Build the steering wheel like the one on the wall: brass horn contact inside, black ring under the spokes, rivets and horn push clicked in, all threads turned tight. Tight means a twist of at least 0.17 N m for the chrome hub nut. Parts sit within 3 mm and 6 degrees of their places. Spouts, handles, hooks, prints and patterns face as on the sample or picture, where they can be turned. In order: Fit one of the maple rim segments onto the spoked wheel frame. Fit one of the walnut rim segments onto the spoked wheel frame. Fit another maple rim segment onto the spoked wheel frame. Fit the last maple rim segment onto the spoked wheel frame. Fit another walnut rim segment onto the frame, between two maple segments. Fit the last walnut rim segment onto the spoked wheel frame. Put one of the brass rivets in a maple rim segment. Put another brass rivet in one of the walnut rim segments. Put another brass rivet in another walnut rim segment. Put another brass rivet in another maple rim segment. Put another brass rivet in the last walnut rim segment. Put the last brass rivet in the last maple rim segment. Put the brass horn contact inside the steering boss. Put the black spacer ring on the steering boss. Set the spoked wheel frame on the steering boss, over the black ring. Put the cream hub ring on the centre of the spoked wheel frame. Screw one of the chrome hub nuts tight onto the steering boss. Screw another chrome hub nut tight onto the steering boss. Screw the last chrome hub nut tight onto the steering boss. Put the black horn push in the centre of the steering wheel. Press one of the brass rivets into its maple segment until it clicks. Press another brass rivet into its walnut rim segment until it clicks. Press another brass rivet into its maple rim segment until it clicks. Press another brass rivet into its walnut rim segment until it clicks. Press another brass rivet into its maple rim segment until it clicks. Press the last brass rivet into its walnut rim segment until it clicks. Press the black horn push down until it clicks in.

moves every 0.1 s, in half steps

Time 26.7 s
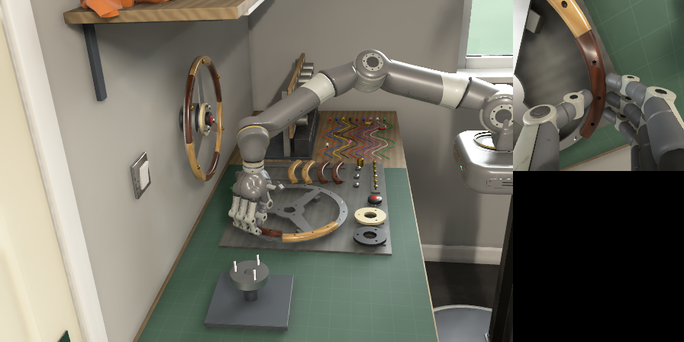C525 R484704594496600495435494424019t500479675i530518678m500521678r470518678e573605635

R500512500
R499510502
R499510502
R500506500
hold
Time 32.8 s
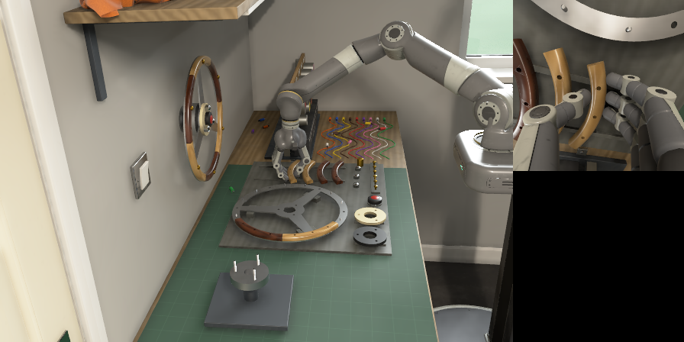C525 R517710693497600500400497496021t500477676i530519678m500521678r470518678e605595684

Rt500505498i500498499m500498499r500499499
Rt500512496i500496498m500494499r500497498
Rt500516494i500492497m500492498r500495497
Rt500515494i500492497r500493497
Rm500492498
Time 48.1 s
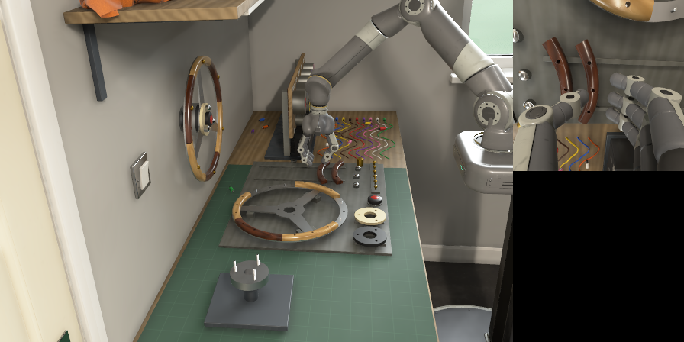C525 R542700697496600500402496517028t500473676i530525678m500524678r470524678e617569672

R515518511
R504508502
hold
hold
R499514502
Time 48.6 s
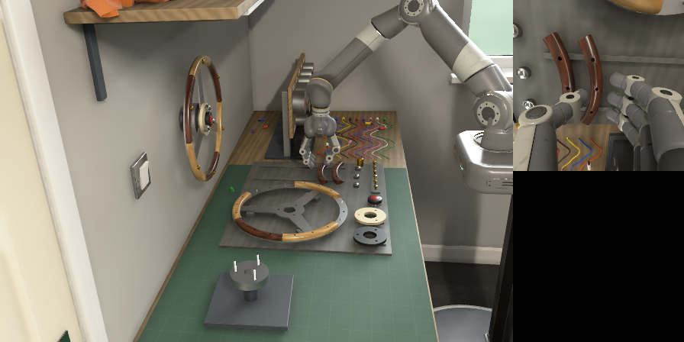C525 R543702698497600501402497518028t500473676i530525678m500524678r470524678e617569673

R499528502
R499532502
R499530502
R500524500
R500514500
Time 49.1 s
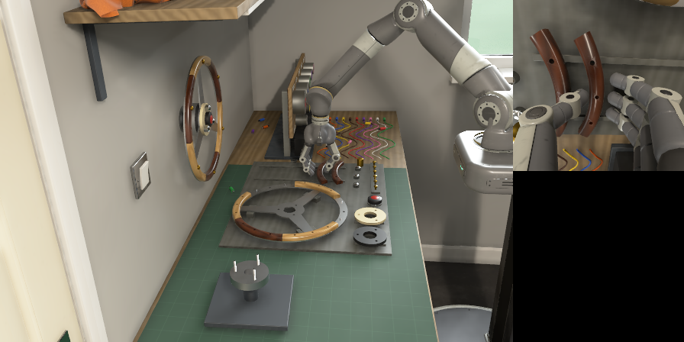C525 R543710698497600500402497518028t500473676i530525678m500524678r470524678e614574675

R500506500
hold
hold
Rt500504500i500495500m500497500r500497500
Rt500505500m500496500r500496500
Rt500505500i500494500r500496500
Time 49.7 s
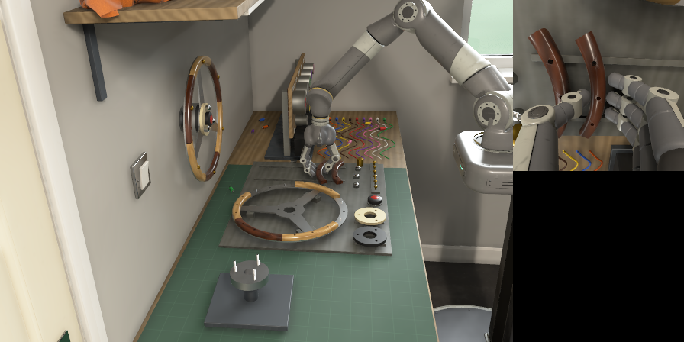C525 R543710698497600501402497518022t500476676i530521678m500522678r470521678e614574675

Rt500505500i500494500m500496500r500496500
Rt500499500i500495500m500501500r500496500
Ri500499499r500496500
Rt500505499i500498499m500498500r500499500
Rt500512496i500496498m500495499r500498499
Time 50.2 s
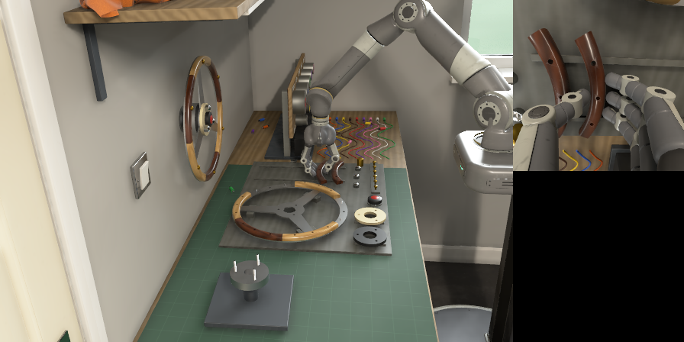C525 R543710698497600501402497518022t500477676i530518678m500521678r470519678e614574675

Rt500517494i500493498m500492498r500496498
Rr500494498
Ri500492497m500492497r500493497
hold
hold
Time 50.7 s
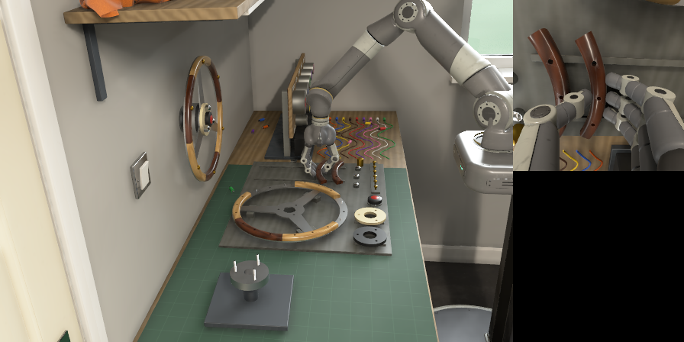C525 R543710698497600501402497518019t500479676i530518678m500521678r470519678e614574675

R500476500
R495454496500502500500
R468446478502520501500
R438454457500540500500
R411474440500556500500
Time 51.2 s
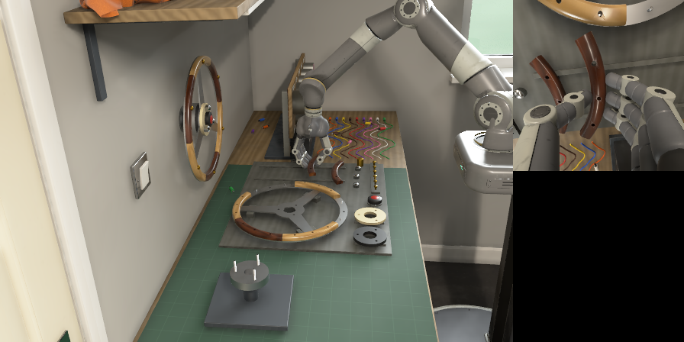C525 R534699692496600501408496538019t500479676i530518678m500521678r470519678e612570669

R400492431502566501500e431522450
R396502429503568504500
R396504429503568504500
R400504431501566503500
R406506436501560503500
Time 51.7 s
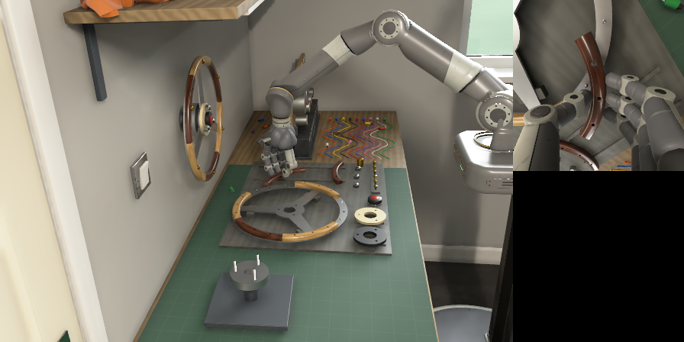C525 R506700672497600505449495586019t500479676i530518678m500521678r470519677e592579653

R430508451504546502500
R455510468504530502500
R478506485501516503500
hold
hold
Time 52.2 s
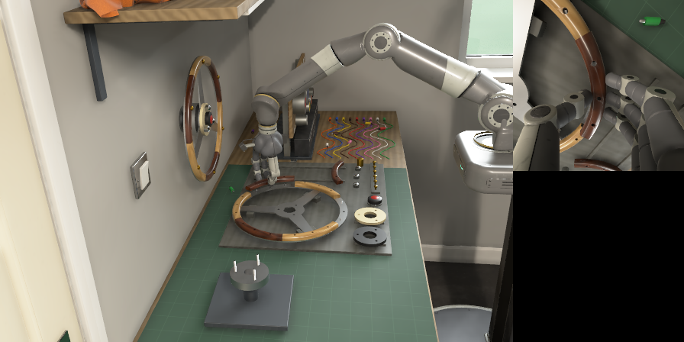C525 R497702666498600506468493594019t500479676i530518678m500521678r470519677e584586646

hold
R502502501497498501500
R503506504
R503510504
R500510500
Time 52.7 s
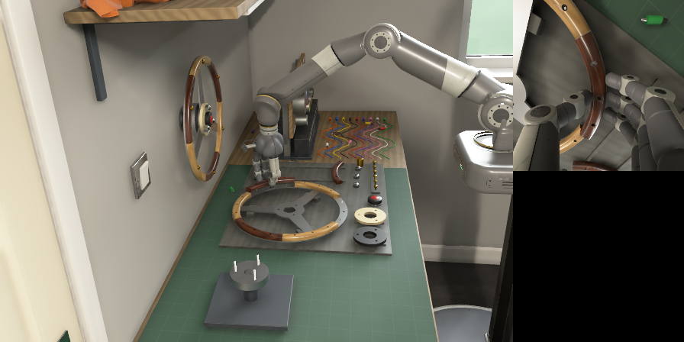C525 R497703667497600505467494594019t500479676i530518678m500521678r470519677e584587647

R501510498
R500510500
R500510500
R500510500
R500510500
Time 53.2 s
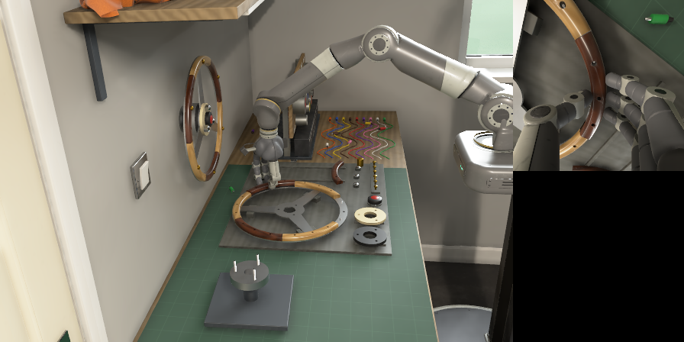C525 R497706667497600505467494594019t500479676i530518678m500521678r470519677e584588647

R500508500
R500504500
hold
hold
R500498500t500510496i500494498m500494498r500494498
R500496500t500504499i500498500m500498500r500498500
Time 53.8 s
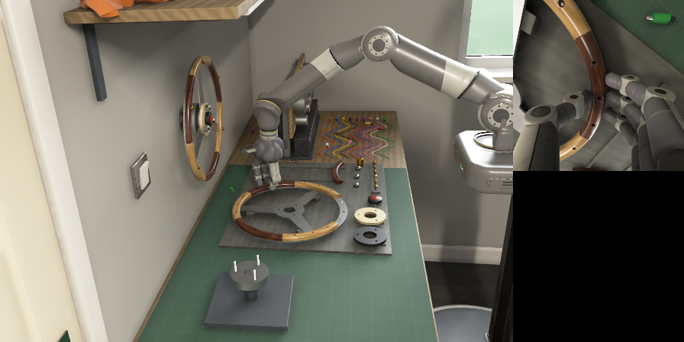C525 R497707667497600505467494594019t500479676i530518678m500521678r470519678e583589647

R500496500t500499500i500501500m500501500r500501500
Rt500498500i500502500m500502500r500502500
Rt500497500i500503500m500503500r500503500
Rt500496500i500504500m500504500r500504500
Rt500495500i500506500m500505500r500505500
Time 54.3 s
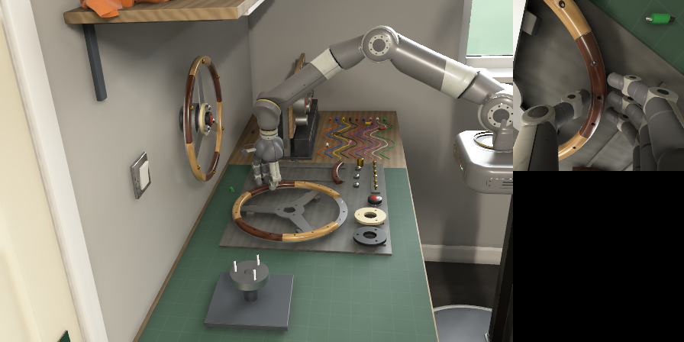C525 R497707667497600505467494594027t500475676i530522678m500525678r470523678e583589647

Ri500505500m500502500r500504500
R500500500498500499500m500501500r500503500
R500496500t500501500i500500499m500498500r500499500
R502480501t500501500i500499500r500499500
R505462503500498500500i500499500
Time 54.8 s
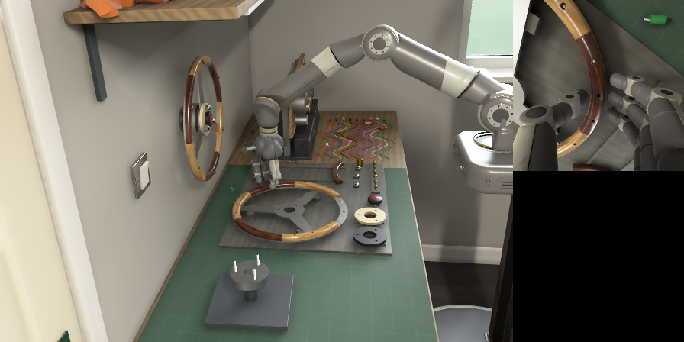C525 R497703667497600505467495594030t500473676i530525678m500525678r470525678e584588647

R534456516500482500500
R569460533500464500500
R593470546498454499500
R606482552499448497500e575442551
R608494553499444497500
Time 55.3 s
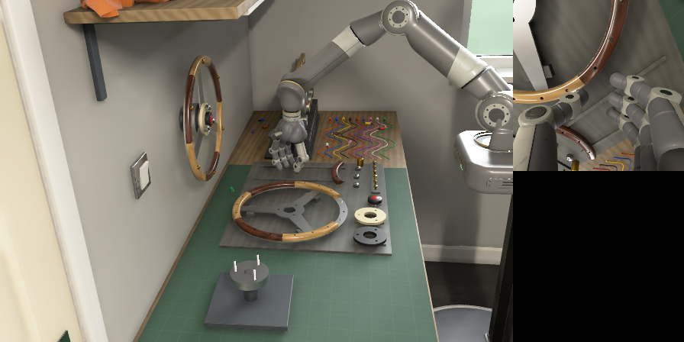C525 R519696677496600504433495574029t500473676i530525678m500525678r470525678e599572655

R608498553499444497500
R608502553499444497500
R606506552499444497500
R602512551499448497500
R593518546499452497500
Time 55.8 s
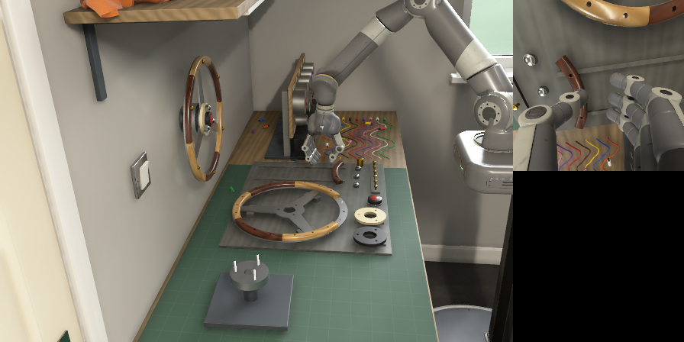C525 R549697692496600501405496530029t500473676i530525678m500525678r470525678e619563666

R567524532499464497500
R540526519499480497500
R516518508501492498500
hold
R500500500500500500500
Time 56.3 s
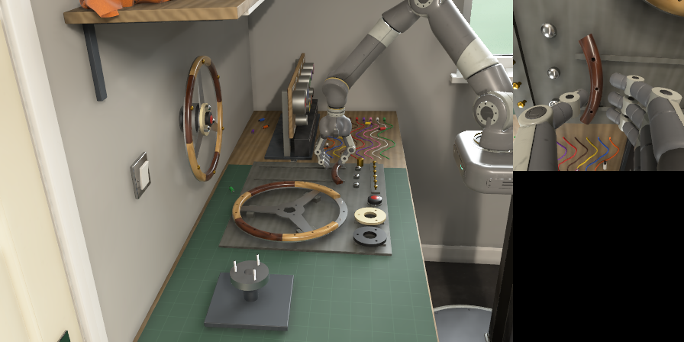C525 R556702695497600501401497517029t500473676i530525678m500525678r470525678e624563671

hold
hold
R498514499
R499528502
R499534502
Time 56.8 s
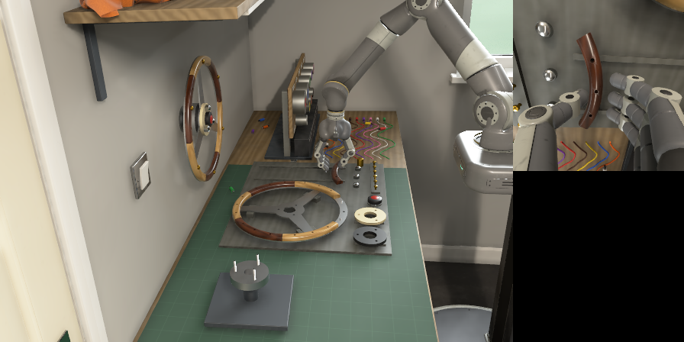C525 R556706696497600501401497517029t500473676i530525678m500525678r470525678e623565672

R500532500
R500524500
R500514500
hold
R500502500
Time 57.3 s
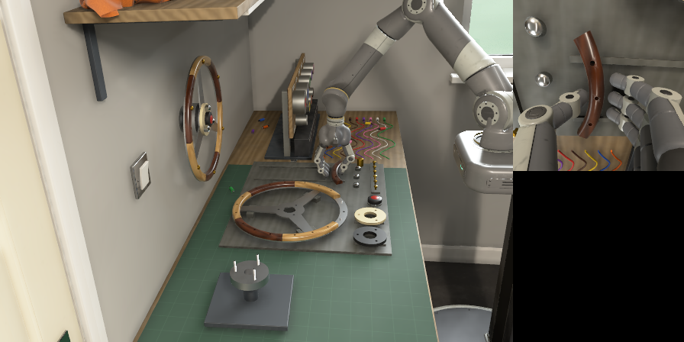C525 R556711696497600501401497517029t500473676i530525678m500525678r470525678e620568674

hold
hold
Rt500505500i500496500m500496500r500496500
Ri500495500m500495500
Rt500505500i500495500m500495500r500495500
Rt500506500i500495500m500495500r500495500
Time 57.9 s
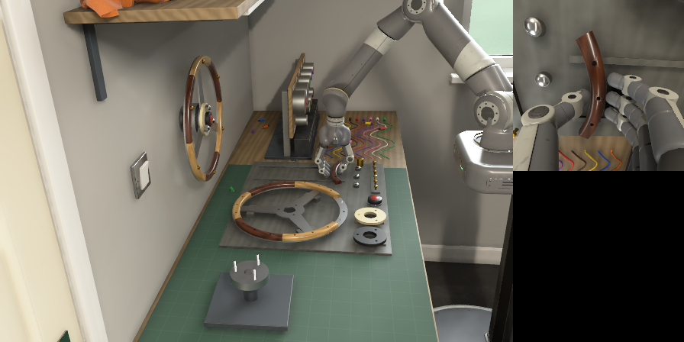C525 R556711696497600501401497517022t500476676i530521678m500521678r470521678e620568674

Rt500501500i500495500m500500499
Ri500495500r500495500
Rt500505498i500499499m500497499r500499499
Rt500511496i500497498m500494499r500497499
Rt500517494i500495497m500492498r500495498
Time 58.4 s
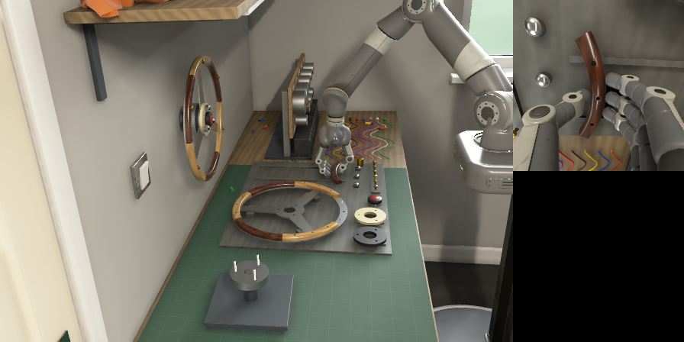C525 R556711696497600501401497517020t500477676i530519678m500521678r470519678e620568674

Ri500493498m500491498r500493498
Ri500492497
hold
Rm500490497r500493497
hold
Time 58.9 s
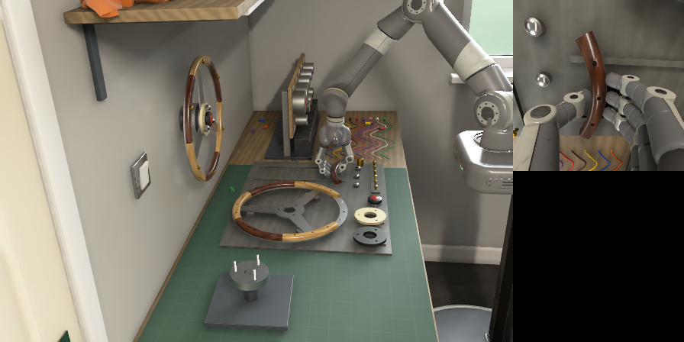C525 R556711696497600501401497517019t500479676i530518678m500521678r470519678e620568674

hold
R501478498500502500500e512490497
R502456492500510500500e518474484
R501452465500542500500e506462459
R497460437500574500500
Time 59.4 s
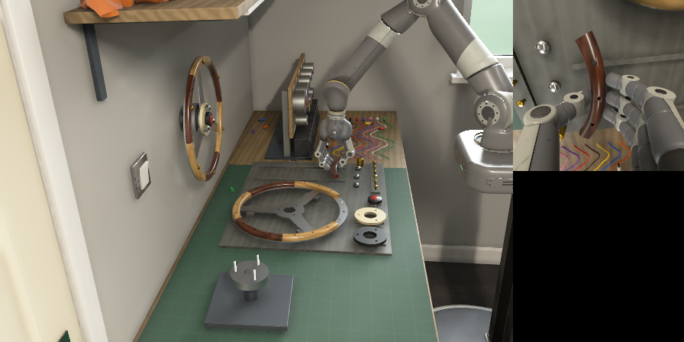C525 R556702691497600501408496538019t500479676i530518678m500521678r470519678e622563669

R495472422500586500500
R498484424500588500500
R499494427500588500500
R497498428500588500500
R495498427503586499500
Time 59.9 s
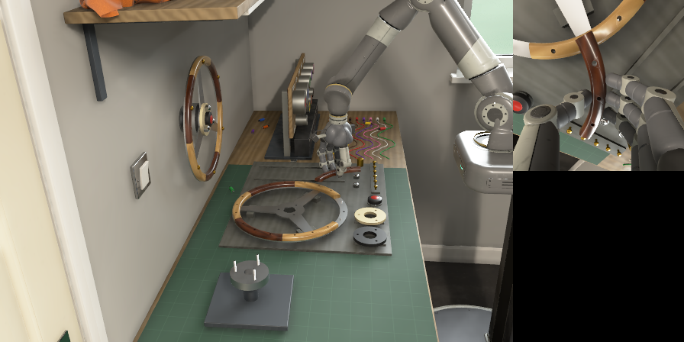C525 R555699670498600504468496595019t500479676i530518678m500521678r470519678e617554649

R498500426503586499500
R498500426500588500500e485492442
R499500427500588500500e485494447
R498498426501590498500e485496442
R497500421501592498500e485498438
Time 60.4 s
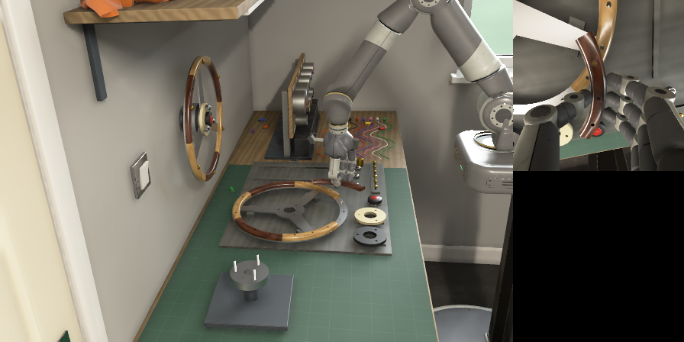C525 R555699649503600504550495586019t500479676i530518678m500521678r470519678e612552632

R496500419503596499500e487500439
R496500419503598499500
R497502417500598500500
R497504417500600500500
R498508424501592498500
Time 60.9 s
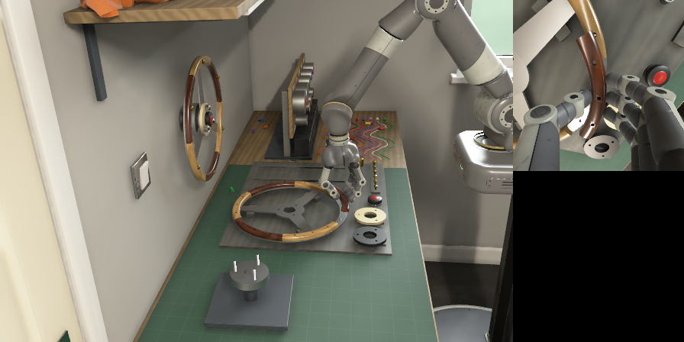C525 R554700626507600501599493510019t500479676i530518678m500521678r470519678e609553615

R498512444499568497500i500493498m500489496r500493498e490510447
R498512466498542499500e493510455
R500506487500518500500
R501500498500504500500
hold
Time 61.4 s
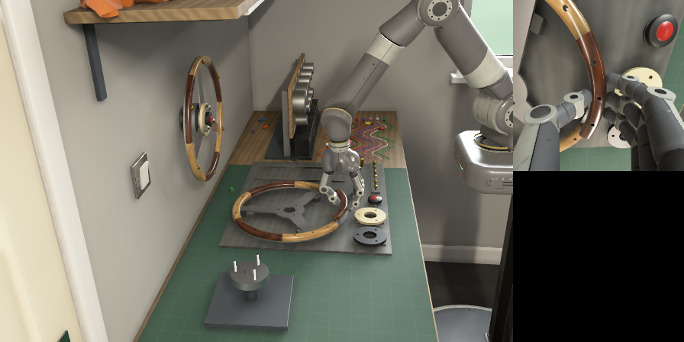C525 R554702619507600499598493482018t500479676i530518678m500520678r470519678e607555605

hold
hold
R503504499
R503508499499500502500e495504491
R503510499e495506487
R501510498e493506488
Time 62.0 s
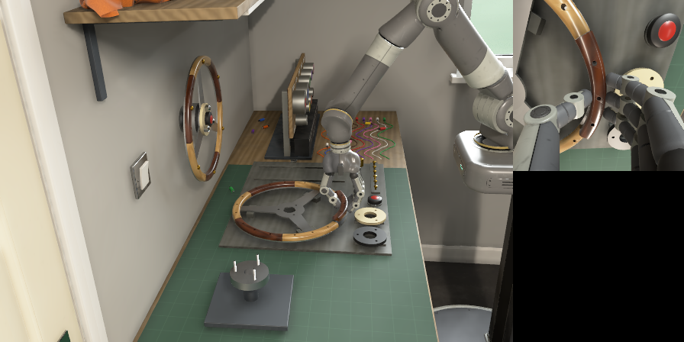C525 R554703619507600498598493483018t500479676i530518678m500520678r470519678e607555604

R500510500e493508488
R499508502e494508488
R500510500e494508490
R500510500e492508489
R500510500e492508494
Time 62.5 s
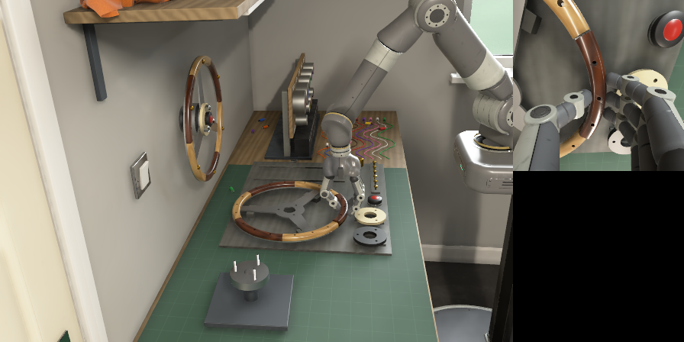C525 R554706619507600498598493483018t500479676i530518678m500520678r470519678e605558601

R500508500e495506497
R500504500e497502501
hold
hold
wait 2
R500498500t500507498i500497499m500494498r500497499
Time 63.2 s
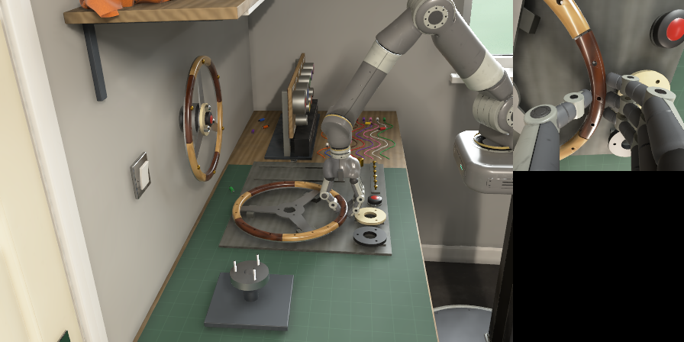C525 R554707619506600498598493483018t500479676i530518678m500520678r470519678e604558601

R500496500t500500499i500499500m500499500r500499500
Rt500499500i500502500m500501500r500502500
Rt500498500i500503500m500503500r500503500
Rt500497500i500504500m500504500r500504500
Rt500494500i500507500m500507500r500506500
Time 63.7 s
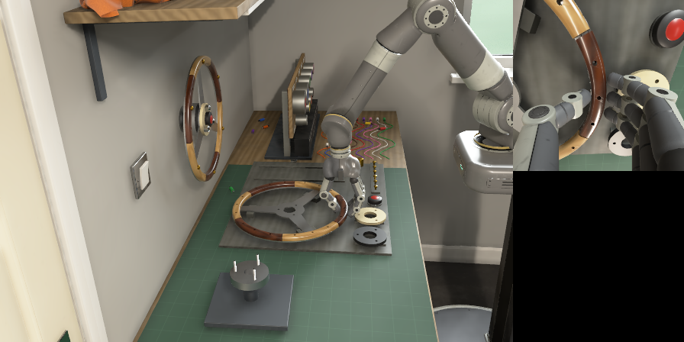C525 R554707619507600498598493483024t500476676i530521678m500523678r470522678e604558601

Rm500504500
Rr500504500
R500498500
R500492500
R500484500
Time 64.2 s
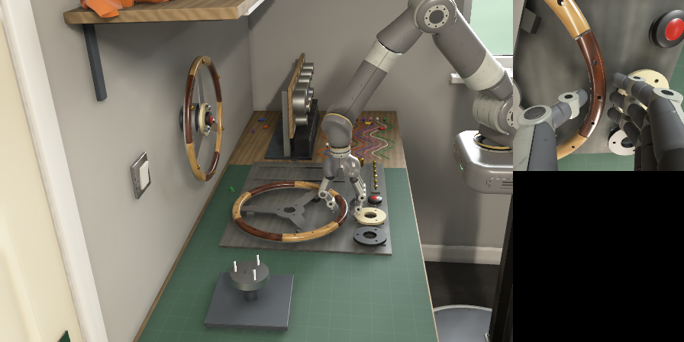C525 R554706619506600498598493483033t500471676i530527678m500527678r470527678e605558601

R500476500
R502472501
R502474501
R500480500
R500490500
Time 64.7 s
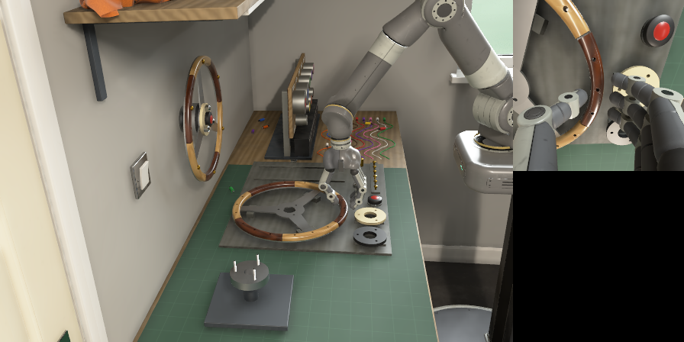C525 R554700619506600498598493483034t500471676i530527678m500527678r470527678e609554601

hold
hold
Ri500501500r500501500
Rt500491503i500514503m500509503r500514503
Rt500470506i500545504m500529505r500545504
Rt500451503i500576491m500549502r500576491
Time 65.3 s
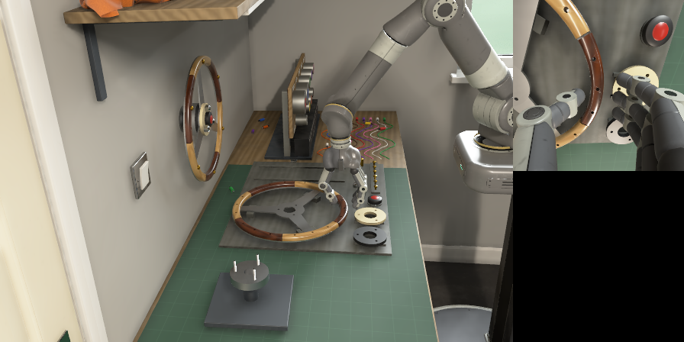C525 R554699619506600498598493483053t500462679i530544682m500538682r470544682e609554600

Rt500447497i500572482m500552497r500572482
Ri500546481m500536494r500546481
Rt500479494r500521488
Rt500490497i500515489r500513490
Rt500495498r500510492
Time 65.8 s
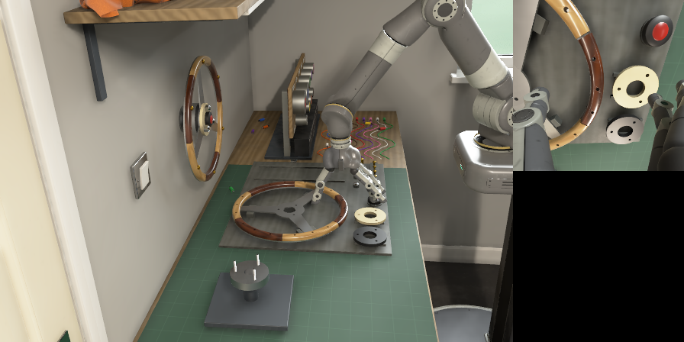C525 R554699619507600498598493483152t500410677i530617663m500590678r470618663e609554600

R503500504t500502499m500496500
R514500518t500511499m500488500
R527500533t500511499m500488500
R538498547501498503500t500510500m500489500
R544500552501496503500t500508500m500489500
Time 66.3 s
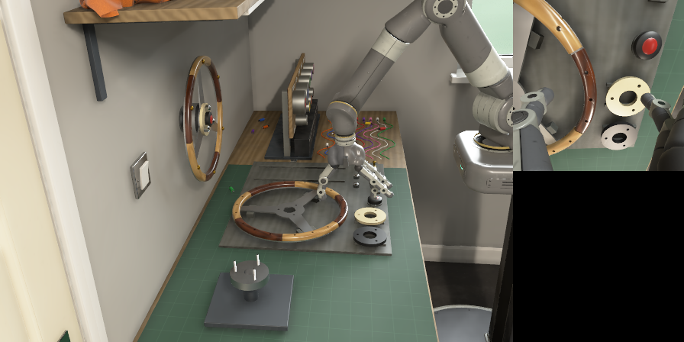C525 R559699625506600499598494483134t500420676i530625657m500577678r470625657e612552604

R546500553501496503500t500507500m500489500
R546500553501498503500t500507500m500489500
R546500553501498503500t500507500m500489500
R545500555t500507500m500489500
R545500555502498501500t500508500m500488500
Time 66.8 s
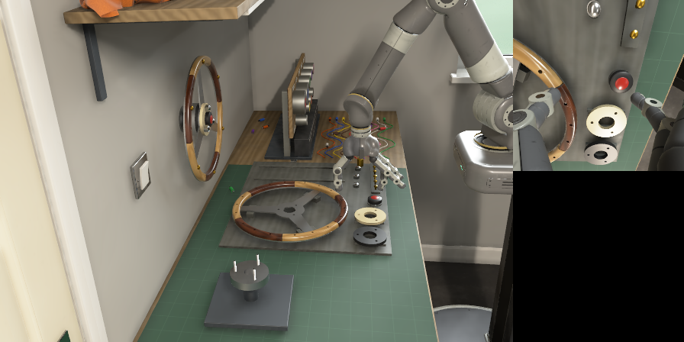C525 R572699640503600499599497486106t500430676i530625657m500560678r470625657e617548612

R543500554501498503500t500508500m500488500
R544500552501498503500t500509499m500488496
R546500553501498503500t500509500m500488491
R544508552502498501500t500509500m500487484
R538516547502498501500t500510500m500488486
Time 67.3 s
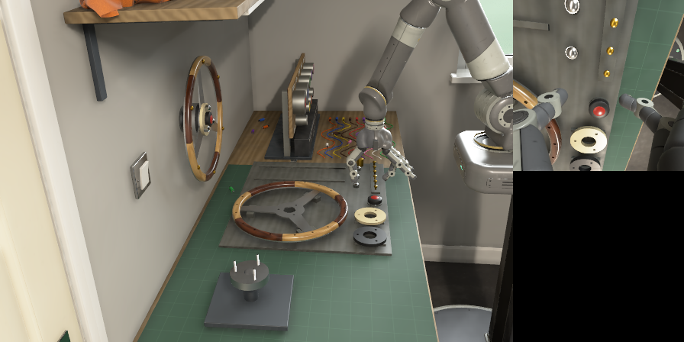C525 R584700655500600500599500488074t500441676i530625657m500539669r470625657e621546621

R526530530t500510499m500490491
R513538515500498500500t500510495m500490497
R505526504t500512489m500489499
R500508500t500512485m500488500
Rt500513486m500495500
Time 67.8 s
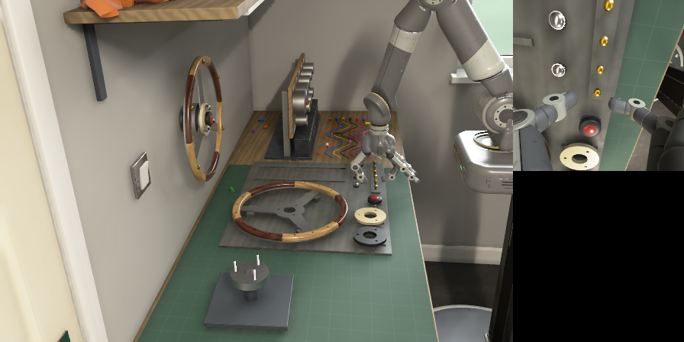C525 R588707659500600500599500490040t500459667i530625657m500522660r470625657e617549627

Rt500510491m500495500
Rt500507496
Rt500505500
Rt500505501
Rt500508501
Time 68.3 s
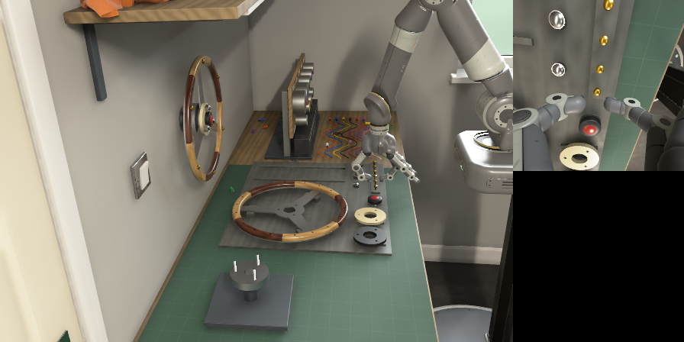C525 R588706659500600500599500490023t500471658i530625657m500518660r470625657e617549627

hold
Rt500506500
Rt500505500
Rt500501499i500499501m500497499r500499501
Rt500502500i500500499m500500499r500499500
